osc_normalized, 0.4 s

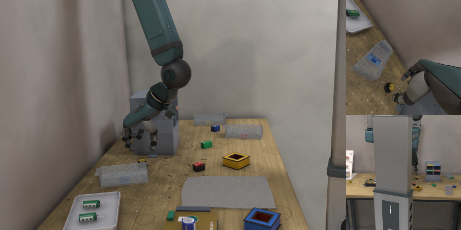R 439 -15 59, 8 -26 -96, 95 30 0, 26, tips 15 18 124, 15 76 126, 6 43 74. Base. Camera -73 813 386, 43 -87 -24, -90 -43 -6

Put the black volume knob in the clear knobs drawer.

[0.002, -0.004, -0.168, 0.000, 0.000, 0.000, 0.46, 0.000, 0.000, 0.000, 0.000, 0.000, 0.000, 0.000, 0.000, 0.000, 0.000, 0.000, 0.000]
